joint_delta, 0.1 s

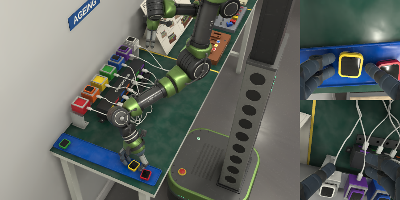R joints -46 4 102 -42 -113 -77, 408 16 180, 10 5 -99, -37 93 1, 46, tips 0 -32 146, 12 31 147, -12 31 147. L joints 58 2 77 -38 -93 -63, 218 573 22, 1 8 -100, -99 16 0, 46, tips 0 32 145, 12 -31 147, -12 -31 146. Torso joints 827. Base. Camera -214 1330 1292, 30 -63 -72, -90 -43 0

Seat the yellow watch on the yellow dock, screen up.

R497497504501503495499t500500500i500500500m500499500 L500501498500501501499t500498500i500503500m500502500 B500500500
